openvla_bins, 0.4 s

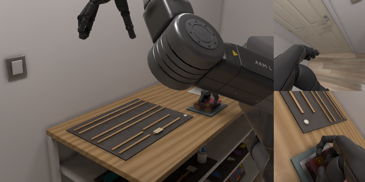R 377 84 1526, 0 94 35, -99 -6 15, 9, tips 8 30 106, 28 63 108, 7 44 70, -10 41 62, -22 41 56. L -70 -143 710, 0 94 35, 100 3 -8, 96, tips 15 12 123, 21 -106 124, 4 -106 125, -13 -107 122, -28 -104 102. Base. Camera 646, 0 -94 -35

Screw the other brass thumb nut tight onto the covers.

128 128 128 128 128 128 0 133 134 127 125 121 126 128 128 128 128 128 128 128 128 128 128 128 128 128 128 128 255 128 128 128 128 128 128 128 128 128 128 128 128 128 128 128 128 128 128
